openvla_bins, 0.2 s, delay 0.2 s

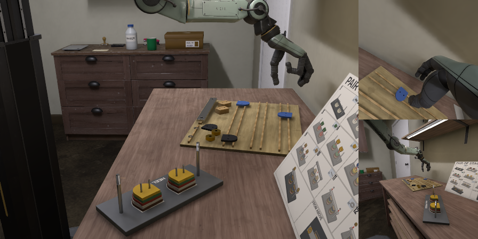R 375 -134 1200, 3 94 34, 98 4 -20, 61, tips 20 16 149, 31 96 150, 9 96 150, -13 49 79. Base. Camera 452, -2 -94 -35

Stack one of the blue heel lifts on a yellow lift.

128 129 129 128 127 128 136 128 128 128 128 128 128 128 128 128 128 128 128 128 128 128
